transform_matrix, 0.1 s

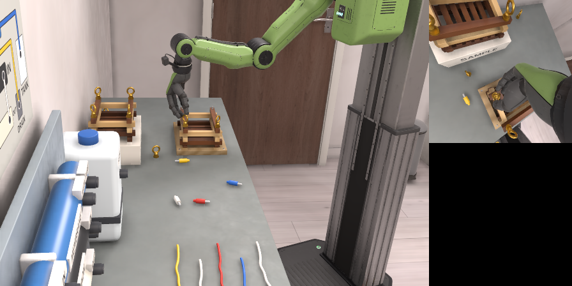R 596 -179 137, -16 54 -83, 20 -80 -56, 24, tips 15 27 125, 23 66 126, 6 67 125, -10 40 66. Base. Camera 1180 1280 784, -39 -81 -43, -91 42 5
matrix: 0.966 0.204 -0.159 0.596 0.258 -0.802 0.538 -0.179 -0.018 -0.561 -0.828 0.137; gripper: 0.024; thumb: 0.015 0.027 0.125; index: 0.023 0.066 0.126; middle: 0.006 0.067 0.125; ring: -0.010 0.040 0.066
base: 0.000 0.000 0.000

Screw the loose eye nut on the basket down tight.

matrix: 0.737 0.537 -0.410 0.599 0.675 -0.613 0.410 -0.175 -0.031 -0.579 -0.815 0.137; middle: 0.006 0.066 0.125
